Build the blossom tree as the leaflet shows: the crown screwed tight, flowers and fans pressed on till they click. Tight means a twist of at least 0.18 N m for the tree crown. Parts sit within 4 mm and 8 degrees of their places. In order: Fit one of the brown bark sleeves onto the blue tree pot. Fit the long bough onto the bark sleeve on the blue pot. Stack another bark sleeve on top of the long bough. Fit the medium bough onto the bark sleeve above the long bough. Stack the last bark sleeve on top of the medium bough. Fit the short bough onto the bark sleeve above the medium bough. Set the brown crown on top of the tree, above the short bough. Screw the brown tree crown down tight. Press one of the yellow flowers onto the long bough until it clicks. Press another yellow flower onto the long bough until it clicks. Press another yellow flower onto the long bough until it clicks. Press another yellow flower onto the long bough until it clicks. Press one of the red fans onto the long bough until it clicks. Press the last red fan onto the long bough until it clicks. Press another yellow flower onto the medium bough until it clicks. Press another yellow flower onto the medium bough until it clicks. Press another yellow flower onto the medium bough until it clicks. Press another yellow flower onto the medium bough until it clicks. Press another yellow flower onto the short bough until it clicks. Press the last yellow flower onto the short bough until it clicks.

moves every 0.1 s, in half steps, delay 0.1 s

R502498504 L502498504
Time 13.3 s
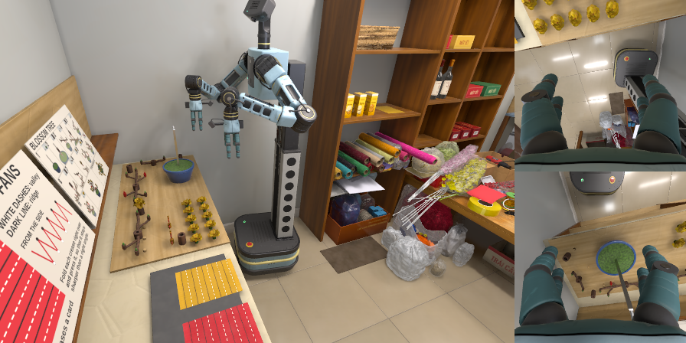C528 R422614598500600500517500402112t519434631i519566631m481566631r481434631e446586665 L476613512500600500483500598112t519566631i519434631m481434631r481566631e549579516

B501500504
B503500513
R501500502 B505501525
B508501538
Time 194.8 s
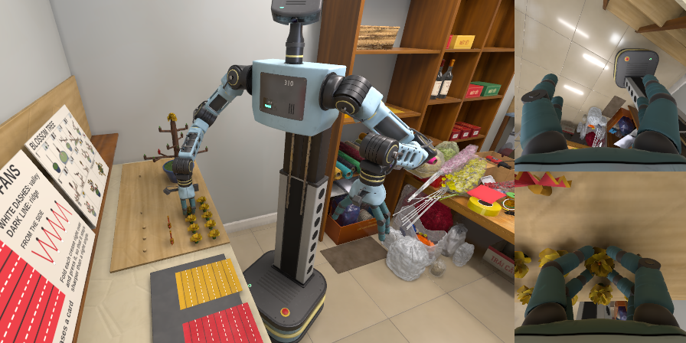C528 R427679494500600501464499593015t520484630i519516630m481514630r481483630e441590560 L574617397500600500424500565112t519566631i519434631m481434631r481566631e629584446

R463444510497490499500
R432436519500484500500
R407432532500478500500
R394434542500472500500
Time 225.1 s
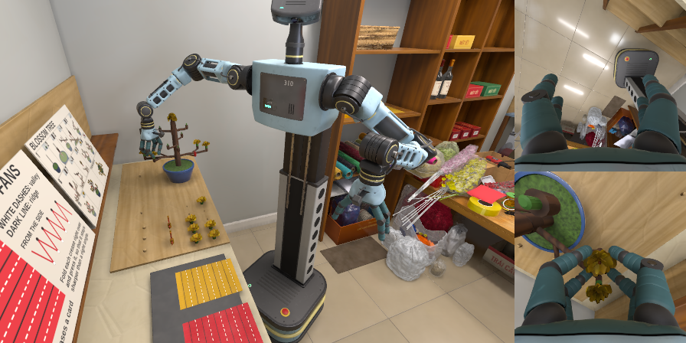C528 R373639555500600500460500409023t520481630i519520630m481519630r481480631e431540578 L574617397500600500424500565112t519566631i519434631m481434631r481566631e629584446

Ri500509501m500510501
Rt500496501r500496500
hold
Rt500501500
hold
R503498501
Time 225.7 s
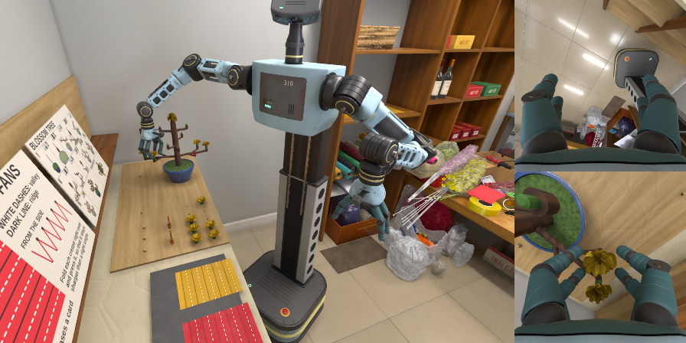C528 R373639555500600500460500409044t519469631i519530631m481530631r481469631e431540578 L574617397500600500424500565112t519566631i519434631m481434631r481566631e629584446

R502488499
R500474496
R500452485499502498500
R502430471499504498500
R515430443498510495500
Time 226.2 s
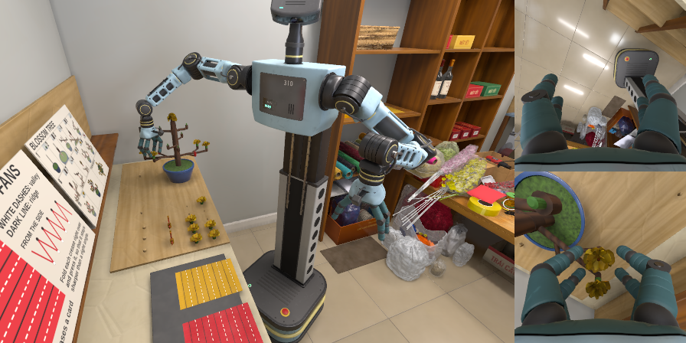C528 R372635554500600500459500409044t519469631i519530631m481530631r481469631e431538578 L574617397500600500424500565112t519566631i519434631m481434631r481566631e629584446

R532446414496516491500
R549476391493522488500
R555500382491526484500
R560520382488530483500
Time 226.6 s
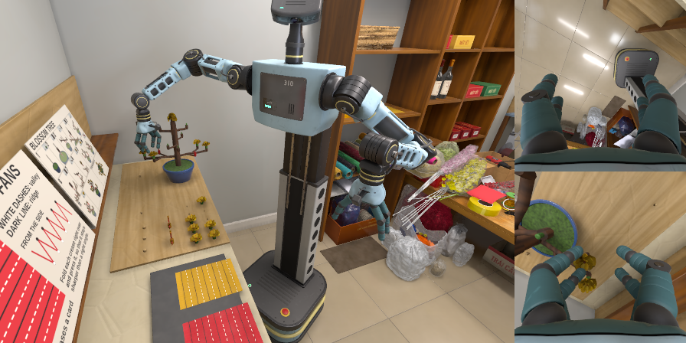C528 R376626542504600498452500412044t519469631i519530631m481530631r481470631e431535578 L574617397500600500424500565112t519566631i519434631m481434631r481566631e629584446

R559530385488532483500
R558538387486534484500
R558542389485536485500
R558548394485536485500
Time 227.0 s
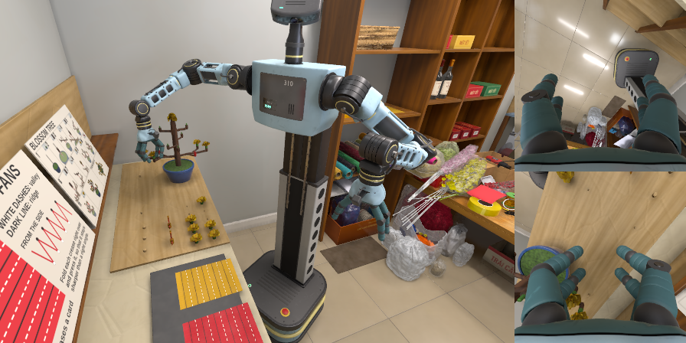C528 R386630522512599491437500422044t519469631i519530631m481530631r481470631e429546576 L574617397500600500424500565112t519566631i519434631m481434631r481566631e629584446

R559552396483536486500
R558556398483534486500
R558560398481534486500
R556566399482534488500
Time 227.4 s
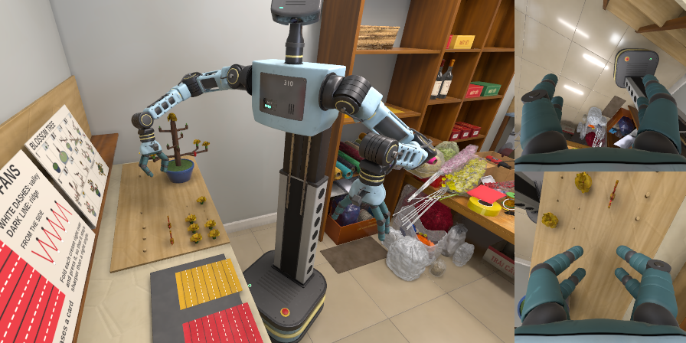C528 R395639504518596479423500437044t519469631i519530631m481530631r481470631e429559572 L574617397500600500424500565112t519566631i519434631m481434631r481566631e629584446

R555572402481534491500
R555580406483532492500
R550588410484528494500
R543590424487524495500
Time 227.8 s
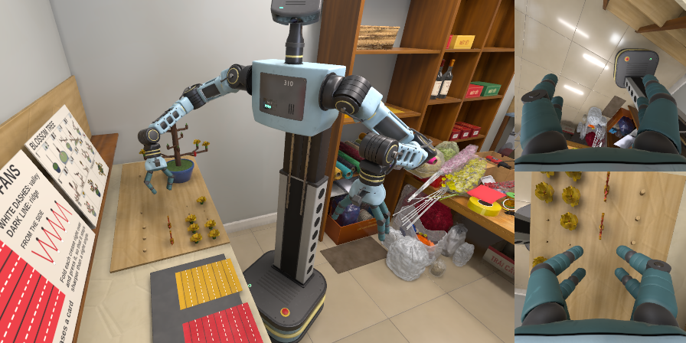C528 R404651487519592466412501453044t519470631i519530631m481530631r481470631e431573566 L574617397500600500424500565112t519566631i519434631m481434631r481566631e629584446

R533586442488518499500
R522566466
R511538484
R504516498498502501500
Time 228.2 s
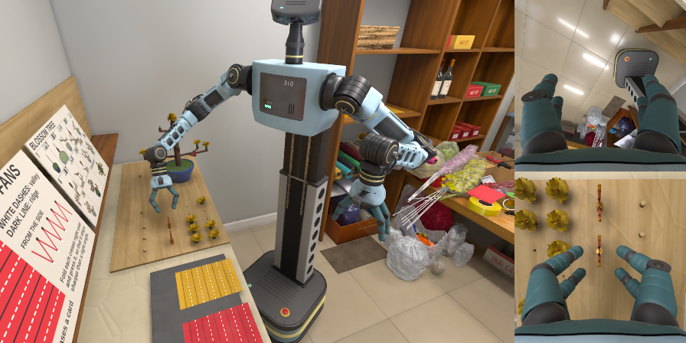C528 R410665475517589458407501463044t519470631i519530631m481530631r481470631e434584559 L574617397500600500424500565112t519566631i519434631m481434631r481566631e629584446

hold
hold
R501500502
R502502499t500505500i500495500m500495500r500505500
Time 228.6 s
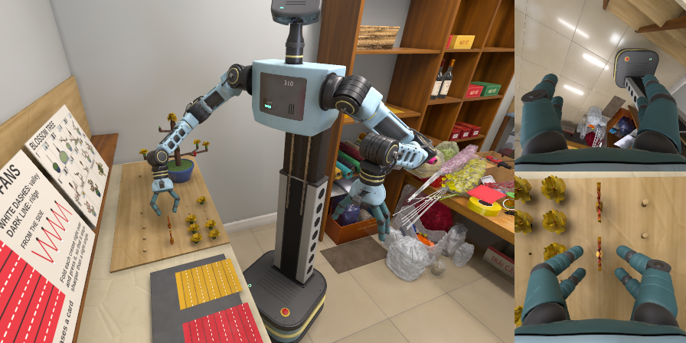C528 R410667474517589458407500464044t519470631i519530631m481530631r481470631e435585558 L574617397500600500424500565112t519566631i519434631m481434631r481566631e629584446

R505516496
R506532493t500505500i500495500
R507544490t500505500i500495500m500495500r500505500
R507544490t500505500i500495500m500495500r500505500
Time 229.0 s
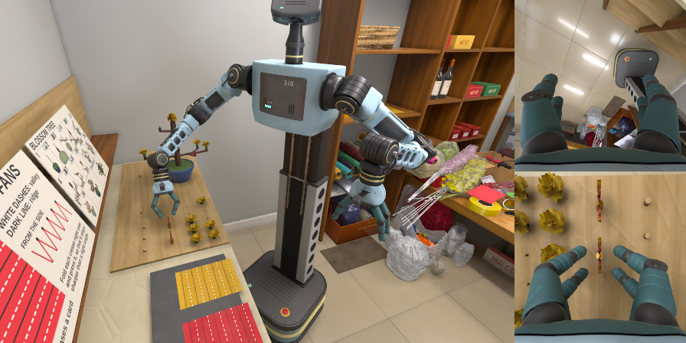C528 R410670474517589458407500464034t519475631i519525631m481526631r481474631e436586557 L574617397500600500424500565112t519566631i519434631m481434631r481566631e629584446

R505534491t500505500i500495500m500495500
R505522496t500505500i500495500m500495500r500504500
Rt500505500i500495500m500495500r500504500
Rt500505500i500495500m500495500r500504500
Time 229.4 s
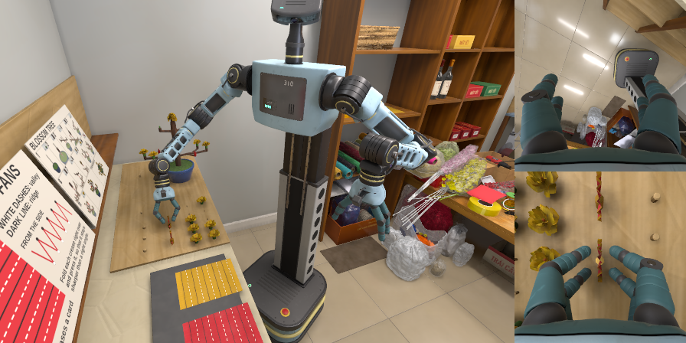C528 R411676472517589458407500464022t519481631i519519631m481520631r481479631e437590553 L574617397500600500424500565112t519566631i519434631m481434631r481566631e629584446

Rt500505500i500495500m500495500r500504500
R500500500t500505500i500495500m500495500r500504500
Rt500505500i500495500m500495500r500504500
Rt500505500i500495500m500495500r500504500
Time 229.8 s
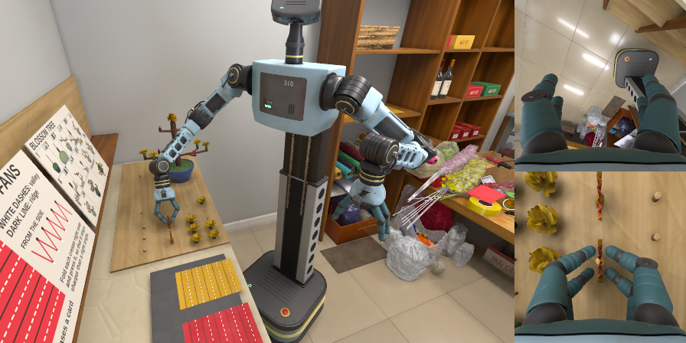C528 R411676472516589458407500464010t519487631i519514631m481514631r481484631e438590552 L574617397500600500424500565112t519566631i519434631m481434631r481566631e629584446

Rt500505500i500495500m500495500r500504500
Rt500505500i500495500m500495500r500504500
Rt500499500i500499499m500495500r500504500
Rt500499499m500495500r500499500
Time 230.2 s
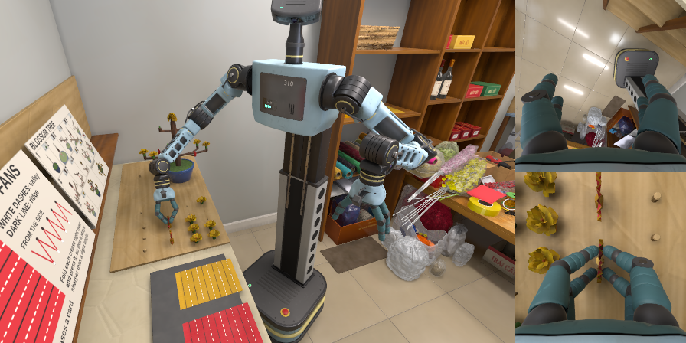C528 R411676472516589458407500464004t519491632i519511632m481509631r481488631e438590552 L574617397500600500424500565112t519566631i519434631m481434631r481566631e629584446

Rt500506498i500492497m500495498r500505498
R501498502t500512496i500485494m500489494r500512495
Rt500515493i500479490m500483490r500520490
Rr500519491
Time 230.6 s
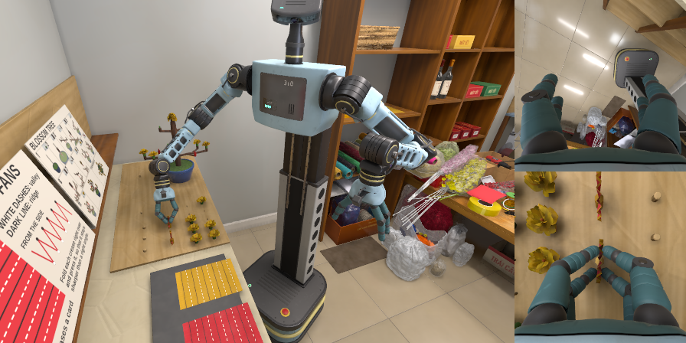C528 R411676472516589458407500464002t519492631i519510631m481507631r481489631e438590552 L574617397500600500424500565112t519566631i519434631m481434631r481566631e629584446

hold
Rt500513494r500517492
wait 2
R501484502
R502466504
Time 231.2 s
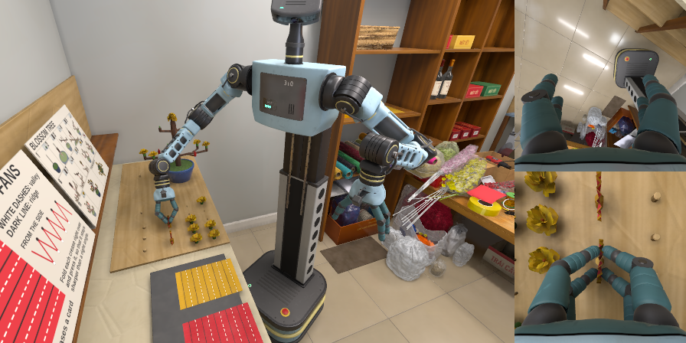C528 R411676472516589458407500464001t519492631i519510631m481507631r481489630e437590552 L574617397500600500424500565112t519566631i519434631m481434631r481566631e629584446

R507438506
R512416512
R519392518
R526378524
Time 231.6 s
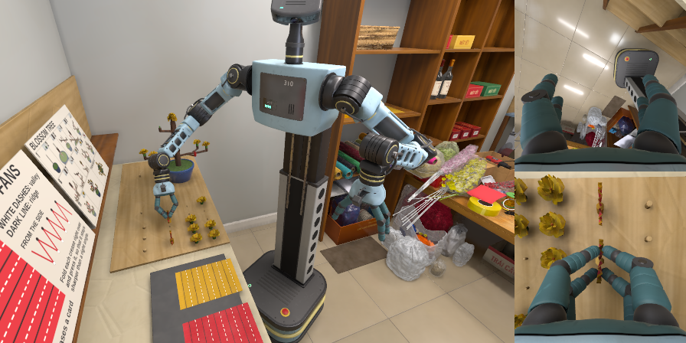C528 R412668473516589458407500464001t519492631i519510631m481507631r481489630e436586557 L574617397500600500424500565112t519566631i519434631m481434631r481566631e629584446

R529368527
R533366529
R533364529
R533364529499498498500
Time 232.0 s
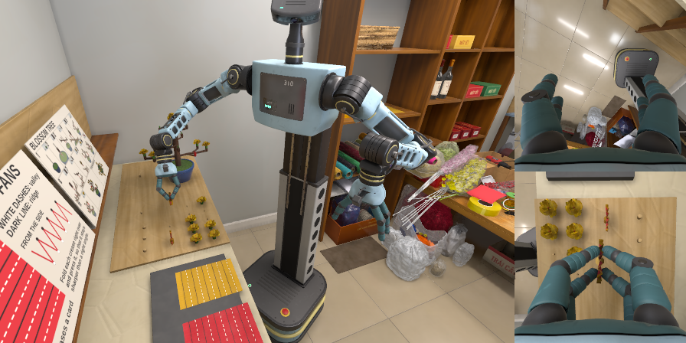C528 R416647477515589458407499464001t519492631i519510631m481507631r481489630e432573568 L574617397500600500424500565112t519566631i519434631m481434631r481566631e629584446

R534364529
R535366530
R537366530e504334524
R535366530e521336517
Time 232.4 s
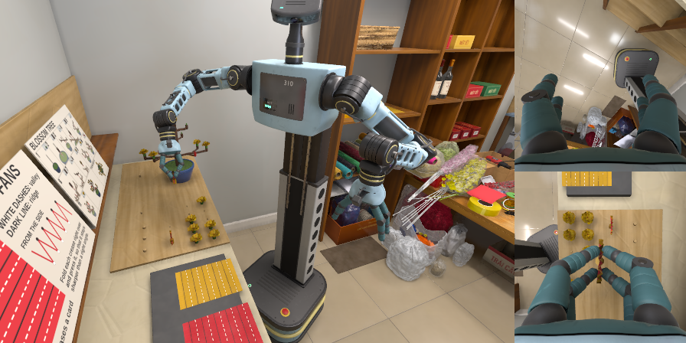C528 R421624481515589457407498464001t519492631i519510631m481507631r481489630e429551575 L574617397500600500424500565112t519566631i519434631m481434631r481566631e629584446

R535366530
R533368531
R530382528
R524404524
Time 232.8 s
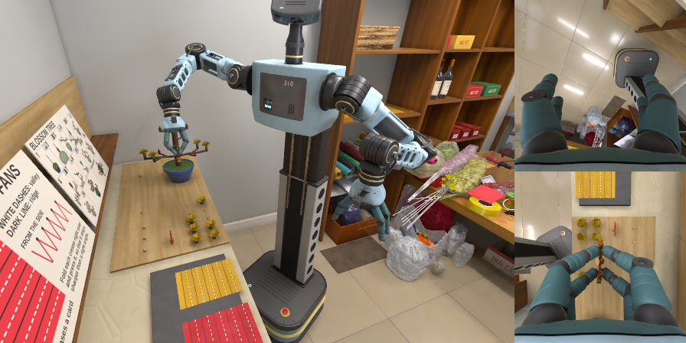C528 R427602486515589458407499464001t519492631i519510631m481507631r481489630e435525579 L574617397500600500424500565112t519566631i519434631m481434631r481566631e629584446

R515440515
R508470508
hold
hold
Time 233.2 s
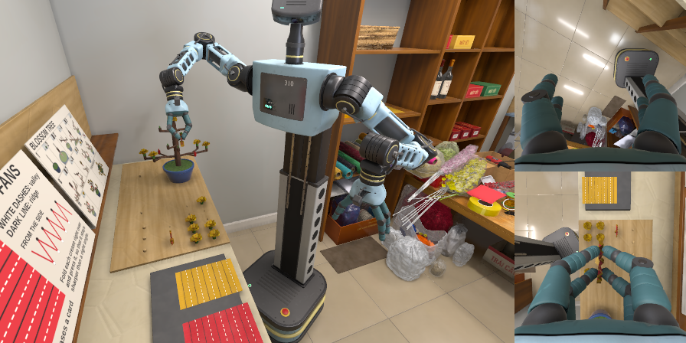C528 R430590489516589457407499464001t519492631i519510631m481507631r481489630e441517582 L574617397500600500424500565112t519566631i519434631m481434631r481566631e629584446

hold
hold
B498498503
B493494510
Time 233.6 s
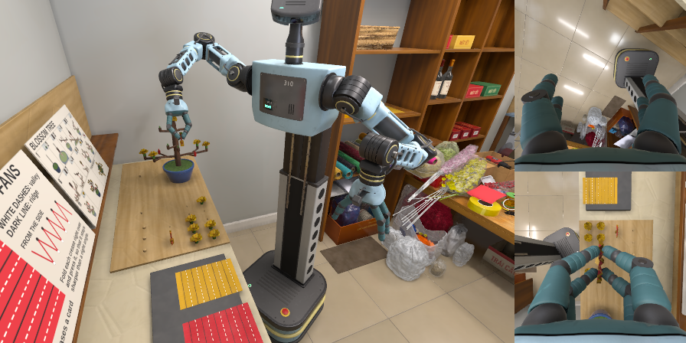C528 R430590489516589458407500464001t519492631i519510631m481507631r481489630e441517582 L574617397500600500424500565112t519566631i519434631m481434631r481566631e629584446

B485486522
B477478534
B470471545
B464465554
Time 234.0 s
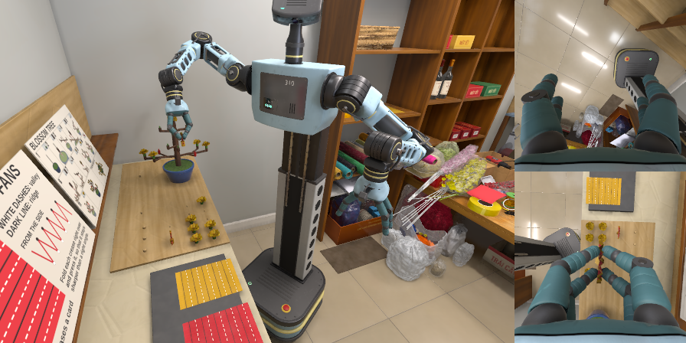C528 R431590489519589459409500458001t519492631i519510631m481507631r481489630e438517584 L581618405500600501421499561112t519566631i519434631m481434631r481566631e632584459

B459460562
B455455568
R498500501 B453452573
B451450576
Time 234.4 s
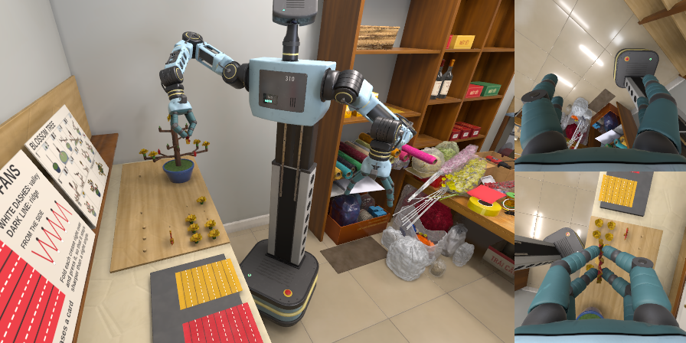C528 R434590494526589462418500443001t519492631i519510631m481507631r481489630e424517588 L596617438500600500411500546112t519566631i519434631m481434631r481566631e638584498

B451450576
B452451574
B454454570
B458458565
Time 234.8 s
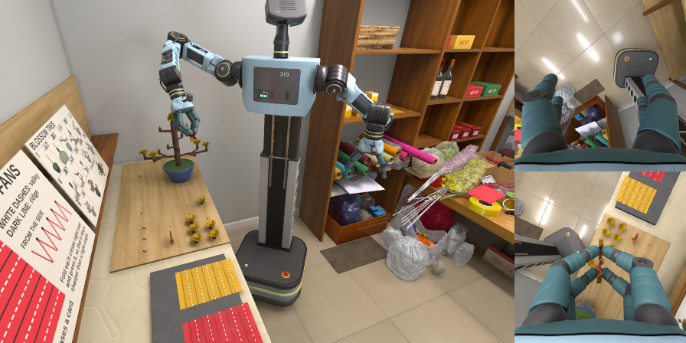C528 R437590500533589469432500427001t519492631i519510631m481507631r481489630e406517589 L607617481500600500403500526112t519566631i519434631m481434631r481566631e635584548

B462463558
B468468549
B474475539
B482483527
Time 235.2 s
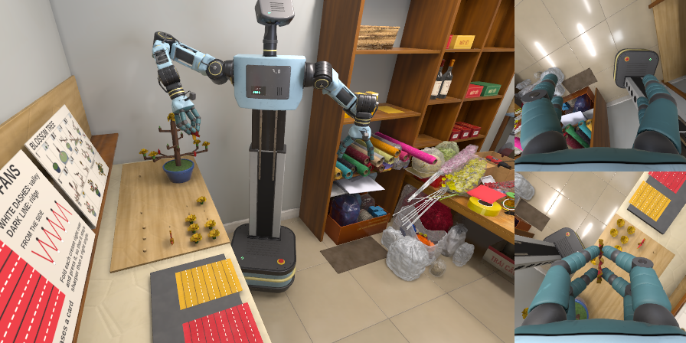C528 R438590506538589475446499416001t519492631i519510631m481507631r481489630e393517587 L608617515500600500400500509112t519566631i519434631m481434631r481566631e625584586

B489491515
hold
hold
Rt499512494m500483490
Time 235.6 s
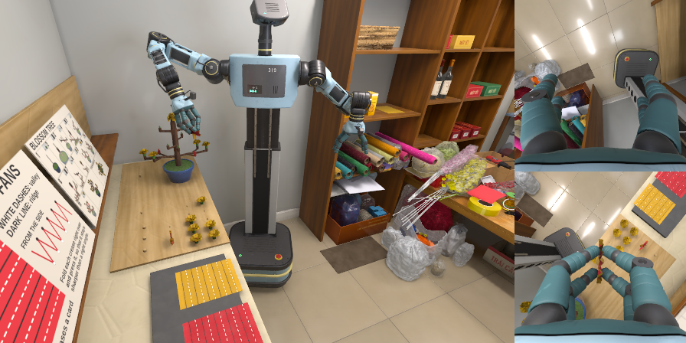C528 R438590507539589477450500413001t519492631i519510631m481507631r481489630e389517586 L608617526500600500400500504112t519566631i519434631m481434631r481566631e620584598

hold
hold
hold
hold
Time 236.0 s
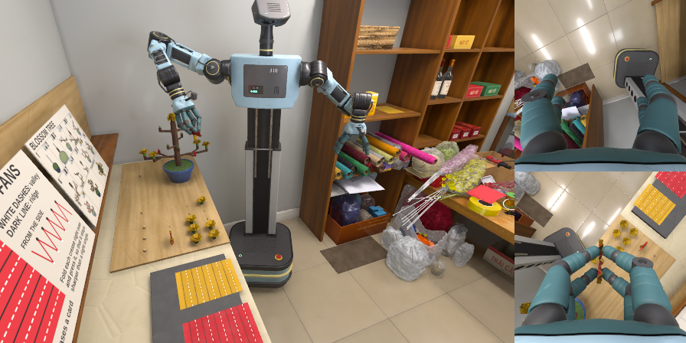C528 R438590506539589477450500413001t518492631i519510631m481507630r481489630e389517586 L608617525500600500400500504112t519566631i519434631m481434631r481566631e620584597

hold
hold
R489502509500496500500
R472506521500492500500
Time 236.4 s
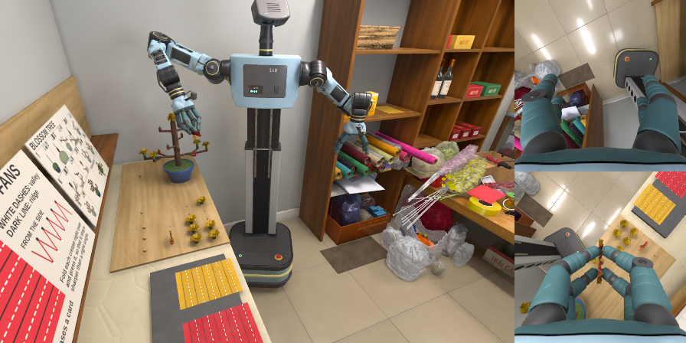C528 R438590506539589477450500413001t518492631i519510631m481507630r481489630e389517586 L608617525500600500400500504112t519566631i519434631m481434631r481566631e620584597

R449514538500484500500
R431520552500478500500
R415524561500468500500
R408526569500462500500
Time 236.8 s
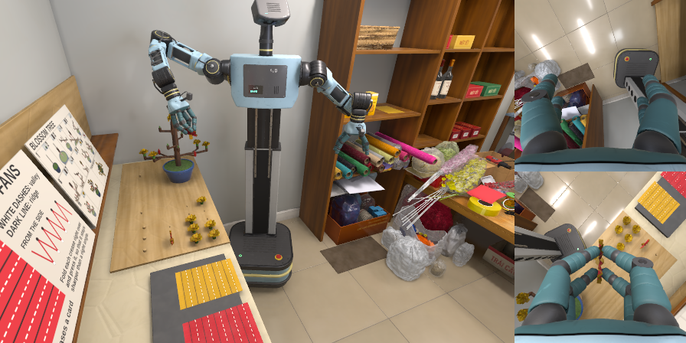C528 R431592511541589480457499410001t518492631i519510631m481507630r481489630e390516592 L608617525500600500400500504112t519566631i519434631m481434631r481566631e620584597

R405528568501456502500
R408530569503454501500
R411530565503452501500
R413530565503452501500
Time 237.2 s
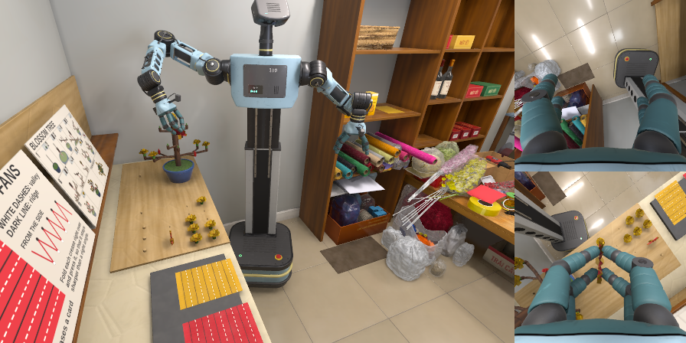C528 R416596522545589489478499402001t518492631i519510631m481507630r481490630e392517598 L608617525500600500400500504112t519566631i519434631m481434631r481566631e620584597

R413530565501450502500
R413530566501450502500
R412532569502452504500
R409534571503454503500
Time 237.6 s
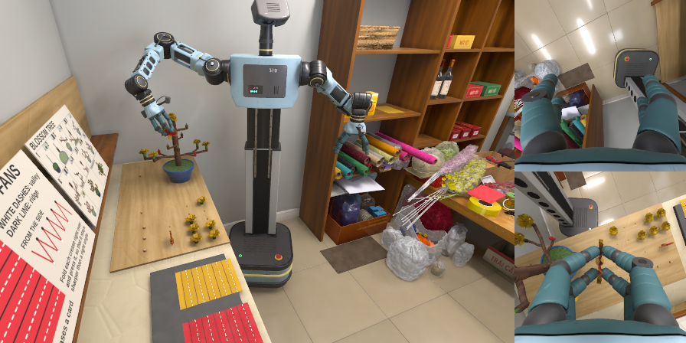C528 R402601533546589501506499400001t518492631i519510631m481507630r481490630e391519599 L608617525500600500400500504112t519566631i519434631m481434631r481566631e620584597

R404538575503456503500
R401542578503460501500
R397546584501472502500
R396548587501482502500
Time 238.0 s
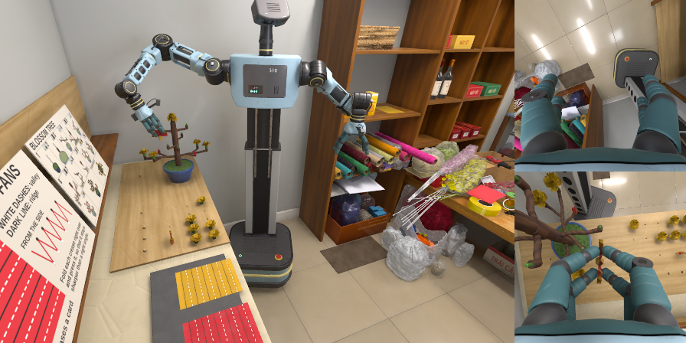C528 R386607546544589513530499405001t518492631i519510631m481507630r481490630e390521599 L608617525500600500400500504112t519566631i519434631m481434631r481566631e620584597

R399552588
R401556589
R409566590
R420574587
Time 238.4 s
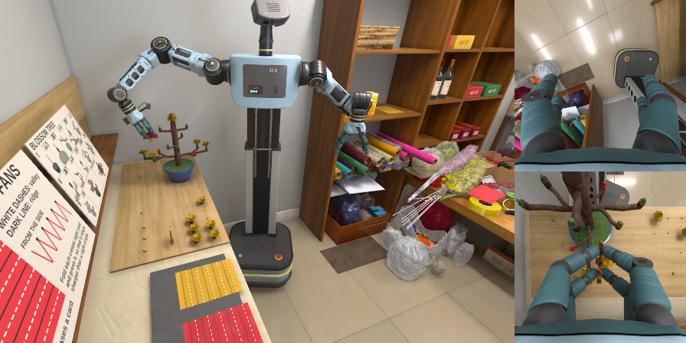C528 R370616560543589516537499407001t518492631i519510631m481507630r481490630e389524598 L608617525500600500400500504112t519566631i519434631m481434631r481566631e620584597

R447576573t501512495r500518491
R476572554
R495550533
hold
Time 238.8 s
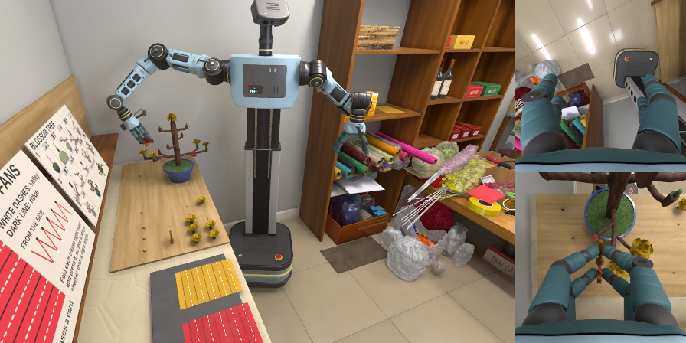C528 R359628573543589516537499407001t519492631i519510631m481507630r481490630e386531594 L608617525500600500400500504112t519566631i519434631m481434631r481566631e620584597

hold
hold
R501500502501500502500
hold
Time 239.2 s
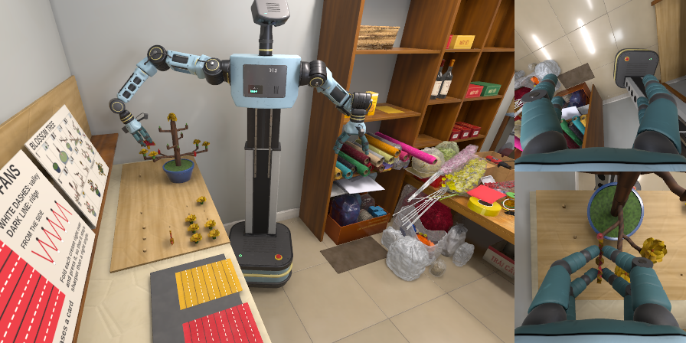C528 R359632575542589517538500407001t519492631i519510631m481507630r481490630e386532594 L608617525500600500400500504112t519566631i519434631m481434631r481566631e620584597

R503500501
R508498503
R512498503500498500500
R513498505
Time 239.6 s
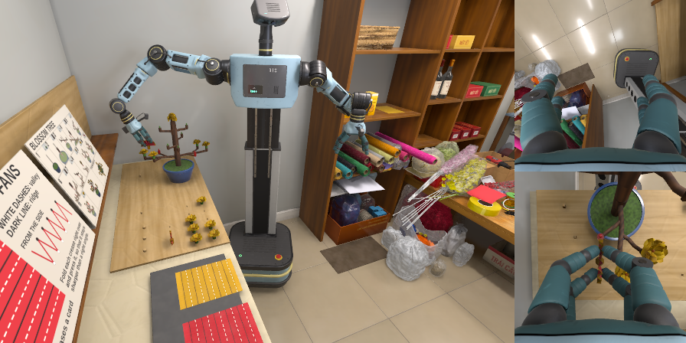C528 R360632575542589517538500407001t519492631i519510631m481507630r481490630e386532594 L608617525500600500400500504112t519566631i519434631m481434631r481566631e620584597

R515500504
R513500505500498500500
R513500505
R514498507
